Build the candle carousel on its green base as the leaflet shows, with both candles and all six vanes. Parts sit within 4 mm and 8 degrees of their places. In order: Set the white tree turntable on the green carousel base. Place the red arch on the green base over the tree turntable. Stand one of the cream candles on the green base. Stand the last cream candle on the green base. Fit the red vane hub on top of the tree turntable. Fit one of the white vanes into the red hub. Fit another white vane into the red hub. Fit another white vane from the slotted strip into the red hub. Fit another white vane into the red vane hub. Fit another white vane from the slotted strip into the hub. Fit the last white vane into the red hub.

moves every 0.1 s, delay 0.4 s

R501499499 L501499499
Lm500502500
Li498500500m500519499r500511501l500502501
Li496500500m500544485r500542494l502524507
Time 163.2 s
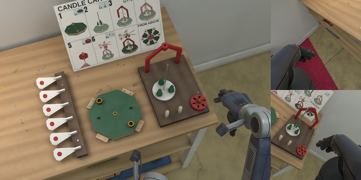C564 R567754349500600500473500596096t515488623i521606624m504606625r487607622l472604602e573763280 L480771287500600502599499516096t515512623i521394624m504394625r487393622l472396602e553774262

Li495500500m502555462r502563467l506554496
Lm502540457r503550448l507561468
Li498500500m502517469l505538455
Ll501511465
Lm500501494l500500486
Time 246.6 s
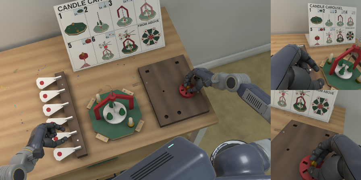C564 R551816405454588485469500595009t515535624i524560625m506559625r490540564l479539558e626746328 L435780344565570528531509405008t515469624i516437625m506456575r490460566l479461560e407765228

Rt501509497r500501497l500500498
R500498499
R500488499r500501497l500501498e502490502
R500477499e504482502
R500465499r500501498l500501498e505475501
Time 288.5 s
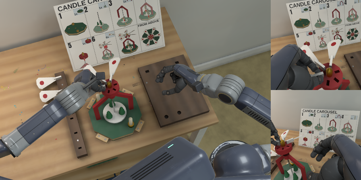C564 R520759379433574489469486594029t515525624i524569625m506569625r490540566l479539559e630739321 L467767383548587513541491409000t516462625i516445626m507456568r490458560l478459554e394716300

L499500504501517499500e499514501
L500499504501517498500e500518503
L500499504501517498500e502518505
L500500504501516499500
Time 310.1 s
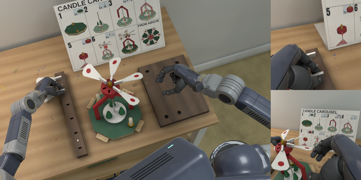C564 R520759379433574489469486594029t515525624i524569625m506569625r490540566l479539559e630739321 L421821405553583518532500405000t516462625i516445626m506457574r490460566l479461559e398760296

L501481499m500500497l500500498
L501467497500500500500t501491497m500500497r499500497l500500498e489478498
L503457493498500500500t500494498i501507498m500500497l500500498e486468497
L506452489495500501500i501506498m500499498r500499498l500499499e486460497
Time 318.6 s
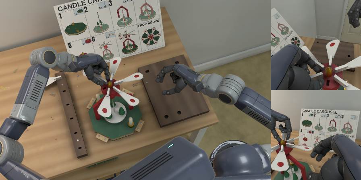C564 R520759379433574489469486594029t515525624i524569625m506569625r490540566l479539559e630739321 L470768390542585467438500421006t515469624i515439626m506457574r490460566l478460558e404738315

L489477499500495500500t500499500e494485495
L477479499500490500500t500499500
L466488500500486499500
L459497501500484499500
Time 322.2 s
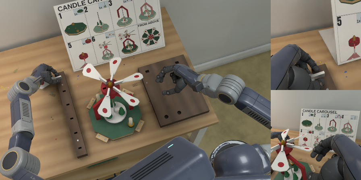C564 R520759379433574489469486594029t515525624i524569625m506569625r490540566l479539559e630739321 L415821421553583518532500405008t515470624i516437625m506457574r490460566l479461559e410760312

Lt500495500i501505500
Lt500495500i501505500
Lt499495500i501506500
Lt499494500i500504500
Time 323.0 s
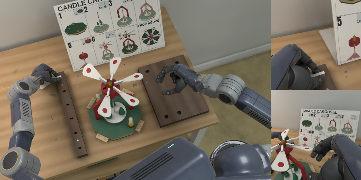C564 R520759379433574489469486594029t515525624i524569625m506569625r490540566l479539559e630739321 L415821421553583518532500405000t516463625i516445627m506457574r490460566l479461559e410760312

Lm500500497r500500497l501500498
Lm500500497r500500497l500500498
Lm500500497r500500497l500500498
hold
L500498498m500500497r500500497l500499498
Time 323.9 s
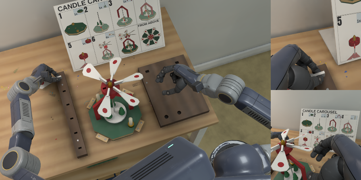C564 R520759379433574489469486594029t515525624i524569625m506569625r490540566l479539559e630739321 L415821421553583517532500405000t516462625i517446626m507456568r490460561l479460555e410760312

L509454482495500501500m500500502r500499502l500500501
L512456477494500501500t501493498i501507498e479464485
L514458474493500501500i501508498m500500501r500500501e482461486
L514458473492500501500t501492498i501509497m500500499r500500499e487463489
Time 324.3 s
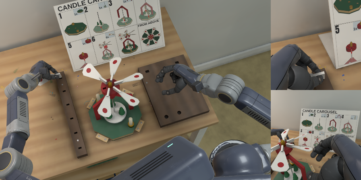C564 R520759379433574489469486594029t515525624i524569625m506569625r490540566l479539559e630739321 L415812420552583517532499405000t515462625i516446626m507456565r490459557l479459552e405755309

L514458473492500501500t501491497i501510496m500500498l500500499e491465490
Re499498502 L514457474492500501500t501490497m500500497r500499498e494464491
L515458475492500501500m500499498l500499498e497463492
L519460475492500501500m500499498r499499498
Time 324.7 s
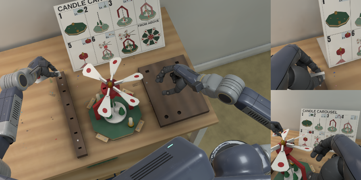C564 R520759379433574489469486594029t515525624i524569625m506569625r490540566l479539559e630739321 L420792411551586511532492406000t516462624i517446626m507456567r490458559l478459553e395740302

L524461477491500502500
L531465479490500502500e507475506
L539471482489500501500e511483516
L545479486488500501500e514490523
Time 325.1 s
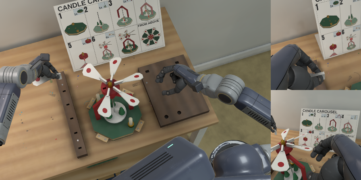C564 R520759379433574489469486594029t515525624i524569625m506569625r490540566l479539559e631739321 L426775399548587501534482408000t515462624i516446626m507456564r490458557l478459552e392723297

L548486491489500502500e518495530
L549493494489500502500e522494533
L547500495490500502500e524493532
L542505496492500502500t501492498i501508498e523495528
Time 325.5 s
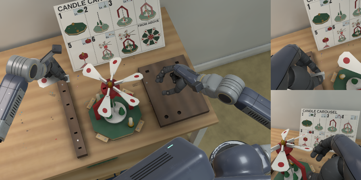C564 R520759379433574489469486594029t515525624i524569625m506569625r490540566l479539559e630739321 L436762390546588491535472411000t515462624i516446626m507455563r489457556l478458551e394712298

L529511498495500501500t501493498i501507498m500500501e516501519
L516514500t501495499i501505498m500501502r500501502l501501502
L505510500m500501503r500501503
L500503499m500501503l501501503
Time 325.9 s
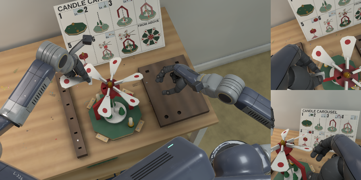C564 R520759379433574489469486594029t515525624i524569625m506569625r490540566l479539559e630739321 L459757386543587475537458417000t515462624i516446626m507455563r489457556l478458551e403709311

Lr500500502
hold
L501500499500499500500
L501502498499496503500
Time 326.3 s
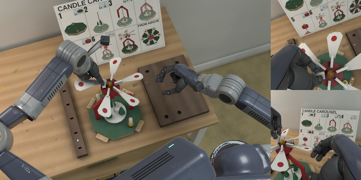C564 R520759379433574489469486594029t515525624i524569625m506569625r490540566l479539559e631739321 L467762386542586471538454420000t516463625i516446626m507456565r490458558l478459553e407710316

L500504498498494506500
L500504498498496504500
L500502499
L500501499
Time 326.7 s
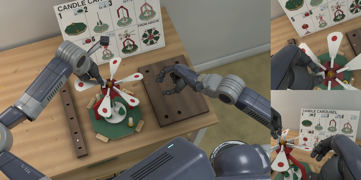C564 R520759379433574489469486594029t515525624i524569625m506569625r490540566l479539559e631739321 L467762386542586471538454420000t516462625i516445626m507456567r490458560l478459554e407710316

L500500500
L500500500
L500501500501500500500
L500501497508501499500
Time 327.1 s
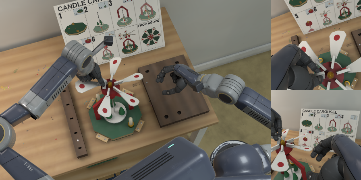C564 R520759379433574489469486594029t515525624i524569625m506569625r490540566l479539559e631739321 L468764386539587471545454423000t516462625i516445626m507456567r490458560l478459554e409708318

L499500494515501497500
L498499491518501496500e478501475
L497500490518501497500e480501475
L498501491517500498500e483502477
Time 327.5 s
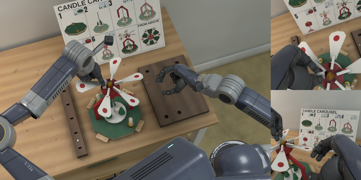C564 R520759379433574489469486594029t515525624i524569625m506569625r490540566l479539559e631739321 L468765386539587472545455423000t516462625i516445626m507456567r490458560l478459554e410709318

L499502492515499498500e486503480
L500502493513498498500
L500502494511498498500
L500502496506499499500
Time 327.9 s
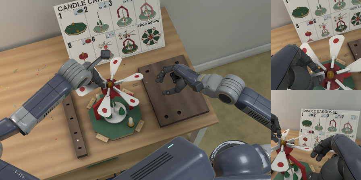C564 R520759379433574489469486594029t515525624i524569625m506569625r490540566l479539559e631739321 L467765384543590493542473413000t516462625i516445626m507456567r490458560l478459554e401709308

hold
hold
hold
L500501498501500500500
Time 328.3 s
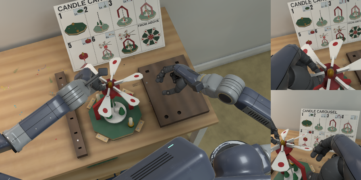C564 R520759379433574489469486594029t515525624i524569625m506569625r490540566l479539559e630739321 L467766383545589510543488410000t516462625i516445626m507456567r490458560l478459554e396711301

L500502498
L500504498501500501500
L500504497501500501500
L501501496502502501500
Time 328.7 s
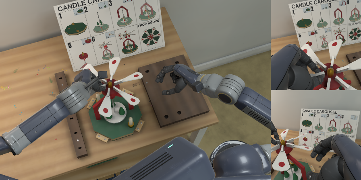C564 R520759379433574489469486594029t515525624i524569625m506569625r490540566l479539559e630739321 L467766383545588513543491410000t516462625i516445626m507456567r490458560l478459554e396711301

L501499495503503501500
L501499494503504501500
L501499494503505500500
L502499494503505500500
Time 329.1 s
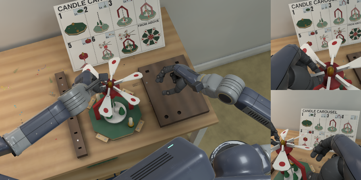C564 R520759379433574489469486594029t515525624i524569625m506569625r490540566l479539559e630739321 L468768382545588514543493410000t516462625i516445626m507456567r490458560l478459554e395712301

L501499494503504501500
L501500496e500497498
hold
L500500499
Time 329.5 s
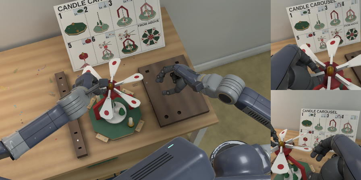C564 R520759379433574489469486594029t515525624i524569625m506569625r490540566l479539559e630739321 L468768381544588515539497408000t516462625i516445626m507456567r490458560l478459554e394713299

hold
hold
L499499499500503500500
L500499499501505500500
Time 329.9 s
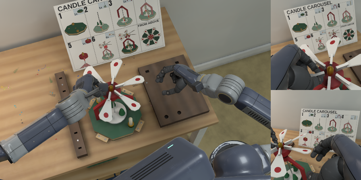C564 R520759379433574489469486594029t515525624i524569625m506569625r490540566l479539559e630739321 L468768379544588516535500406000t516462625i516445626m507456567r490458560l478459554e393712297

hold
L500500498
hold
hold
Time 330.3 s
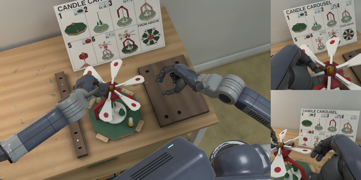C564 R520759379433574489469486594029t515525624i524569625m506569625r490540566l479539559e630739322 L468768379545588515533500406000t516462625i516445626m507456567r490458560l478459554e393713297

hold
L500499499500501500500
L500499499500502500500
hold
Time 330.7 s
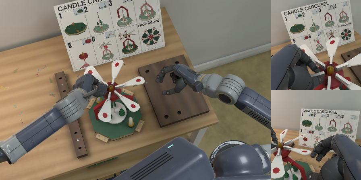C564 R520759379433574489469486594029t515525624i524569625m506569625r490540566l479539559e630739321 L468768379545588515530500405000t516462625i516445626m507456567r490458560l478459554e393713296

L500500499
hold
L500500499
hold
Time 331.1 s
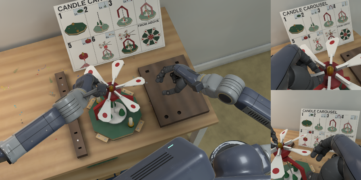C564 R520759379433574489469486594029t515525624i524569625m506569625r490540566l479539559e630739321 L468768379545588514529500404000t516462625i516445626m507456567r490458560l478459554e393713296

hold
Lt501497499i500503499m500500501
Lt500499500i500501500m500500501
Lt500501500i500499500m500500499
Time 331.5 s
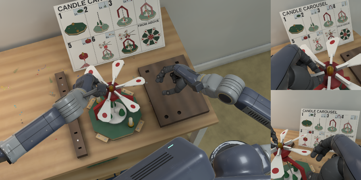C564 R520759379433574489469486594029t515525624i524569625m506569625r490540566l479539559e630739321 L468768379545588514529500404000t516462625i516445626m507456567r490458560l478459554e393713296

Lt500503500i500498500m500500499
Lt500504500i500496500
Lt500505500i500495500m500500501r500500501l500500501
Lt499503500i499496500m500500502r500501503l500501502
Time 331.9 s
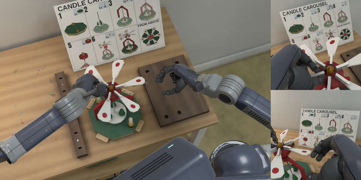C564 R520759379433574489469486594029t515525624i524569625m506569625r490540566l479539559e630739321 L468768379545588514529500404000t516463625i516445626m507456567r490458560l478459554e393713296

Lt499501500m500499504r500502503l501502503
Lr500502503l501501503
Lm500500502r500500502
L500496499t500499499m499500502r500500502l500500502
